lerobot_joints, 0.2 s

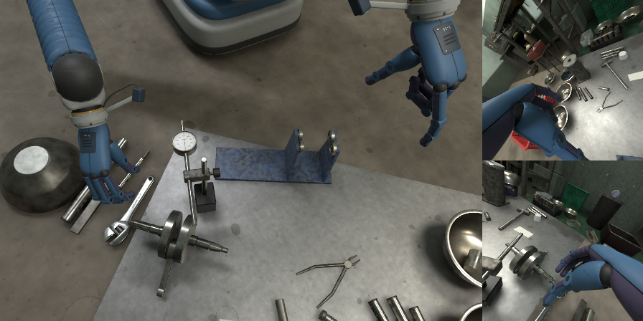R joints 15 32 11 102 25 -51 43, 654 -568 173, 21 27 -94, 80 -60 1, 47, tips 15 10 144, 23 71 142, 6 72 142, -10 73 137. L joints 64 -10 -32 88 -10 -91 32, 864 -137 426, 0 0 -100, -100 0 0, 85, tips 15 27 139, 15 -111 142, 6 -35 81, -9 -31 71. Torso joints 23. Camera 1029 -570 865, -39 30 -87, 49 87 8
{"right_j1.pos": 15.3, "right_j2.pos": 32.2, "right_j3.pos": 10.9, "right_j4.pos": 101.6, "right_j5.pos": 24.9, "right_j6.pos": -50.6, "right_j7.pos": 43.3, "right_grip.pos": 40, "right_thumb_x.pos": 15.2, "right_thumb_y.pos": 9.7, "right_thumb_z.pos": 144.2, "right_index_x.pos": 22.9, "right_index_y.pos": 71.1, "right_index_z.pos": 142.1, "right_middle_x.pos": 5.9, "right_middle_y.pos": 71.7, "right_middle_z.pos": 141.9, "right_ring_x.pos": -10.4, "right_ring_y.pos": 72.6, "right_ring_z.pos": 137.4, "left_j1.pos": 63.7, "left_j2.pos": -10.2, "left_j3.pos": -31.8, "left_j4.pos": 87.7, "left_j5.pos": -9.8, "left_j6.pos": -91.2, "left_j7.pos": 31.7, "left_grip.pos": 73, "left_thumb_x.pos": 15.1, "left_thumb_y.pos": 27.0, "left_thumb_z.pos": 138.7, "left_index_x.pos": 15.2, "left_index_y.pos": -111.0, "left_index_z.pos": 142.1, "left_middle_x.pos": 6.4, "left_middle_y.pos": -34.5, "left_middle_z.pos": 80.7, "left_ring_x.pos": -8.5, "left_ring_y.pos": -31.1, "left_ring_z.pos": 70.5, "t1.pos": 22.6}

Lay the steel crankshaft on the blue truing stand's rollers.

{"right_j1.pos": 20.7, "right_j2.pos": 28.6, "right_j3.pos": 10.9, "right_j4.pos": 95.3, "right_j5.pos": 21.6, "right_j6.pos": -49.0, "right_j7.pos": 46.1, "right_grip.pos": 41, "right_thumb_x.pos": 15.2, "right_thumb_y.pos": 10.7, "right_thumb_z.pos": 144.2, "right_index_x.pos": 22.9, "right_index_y.pos": 72.1, "right_index_z.pos": 142.0, "right_middle_x.pos": 5.9, "right_middle_y.pos": 71.3, "right_middle_z.pos": 142.1, "right_ring_x.pos": -10.4, "right_ring_y.pos": 72.4, "right_ring_z.pos": 137.4, "left_j1.pos": 63.7, "left_j2.pos": -10.2, "left_j3.pos": -31.8, "left_j4.pos": 87.7, "left_j5.pos": -9.7, "left_j6.pos": -91.2, "left_j7.pos": 31.7, "left_grip.pos": 73, "left_thumb_x.pos": 15.1, "left_thumb_y.pos": 26.8, "left_thumb_z.pos": 138.8, "left_index_x.pos": 15.5, "left_index_y.pos": -110.9, "left_index_z.pos": 142.2, "left_middle_x.pos": 7.0, "left_middle_y.pos": -34.3, "left_middle_z.pos": 80.0, "left_ring_x.pos": -8.5, "left_ring_y.pos": -31.1, "left_ring_z.pos": 70.4, "t1.pos": 22.6}
